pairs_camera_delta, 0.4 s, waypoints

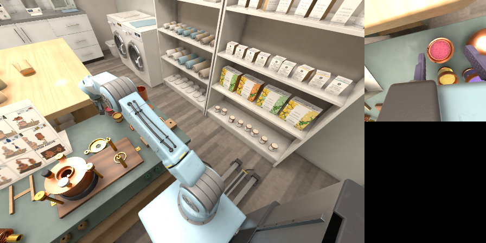R -488 -91 838, -23 42 88, 76 -48 43, 69. Base. Camera 643, 0 -66 -75

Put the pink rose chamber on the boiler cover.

position x=+1 y=+22 z=+27 rotation rx=+0.1 ry=-0.4 rz=-0.4
